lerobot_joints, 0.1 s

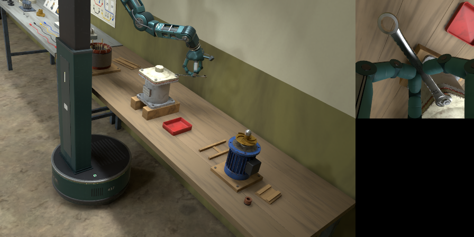R joints 66 38 60 33 -79 114, 343 -475 228, -4 -6 -100, -100 4 4, 7, tips 0 -7 137, 18 11 137, -6 4 137. Torso joints 834. Base. Camera -893 -1738 986, 59 63 -51, 78 -62 13
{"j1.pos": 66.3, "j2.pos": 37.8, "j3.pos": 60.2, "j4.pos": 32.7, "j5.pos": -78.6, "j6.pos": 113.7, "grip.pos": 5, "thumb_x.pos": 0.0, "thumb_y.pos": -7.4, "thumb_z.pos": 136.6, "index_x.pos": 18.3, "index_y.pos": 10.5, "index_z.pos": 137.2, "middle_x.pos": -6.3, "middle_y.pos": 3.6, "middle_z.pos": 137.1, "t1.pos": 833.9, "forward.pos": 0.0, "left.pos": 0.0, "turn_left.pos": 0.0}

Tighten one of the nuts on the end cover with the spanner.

{"j1.pos": 67.0, "j2.pos": 38.4, "j3.pos": 58.9, "j4.pos": 33.6, "j5.pos": -79.6, "j6.pos": 113.6, "grip.pos": 0, "thumb_x.pos": 0.0, "thumb_y.pos": -4.3, "thumb_z.pos": 134.5, "index_x.pos": 12.1, "index_y.pos": 7.4, "index_z.pos": 133.6, "middle_x.pos": -1.3, "middle_y.pos": 0.6, "middle_z.pos": 133.0, "t1.pos": 833.9, "forward.pos": -0.1, "left.pos": 0.0, "turn_left.pos": 0.0}
